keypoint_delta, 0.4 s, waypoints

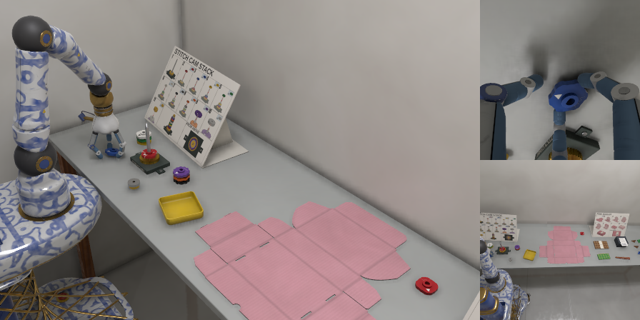R -429 924 1480, 0 100 0, 78 0 63, 52, tips 0 -33 147, 30 17 147, -31 17 147. Base. Camera 1719, 1 54 84, 100 -2 0

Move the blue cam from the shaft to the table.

R500501500496500498503499504t500489500i496505497m505505497
